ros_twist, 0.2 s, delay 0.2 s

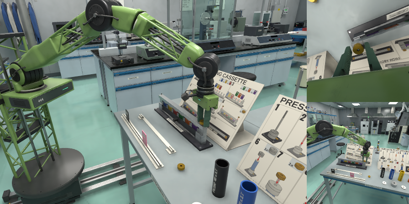R 1105 -124 106, 0 0 -100, -59 81 0, 36. Base. Camera 1138 -853 519, -29 87 -40, 95 30 -4

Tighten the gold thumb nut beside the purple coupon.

twist: {linear: {x: 0.000, y: 0.000, z: 0.000}, angular: {x: -0.02, y: -0.01, z: 1.47}}
gripper: {position: 0.036}
cmd_vel: {linear: {x: 0.000, y: 0.000}, angular: {z: 0.00}}
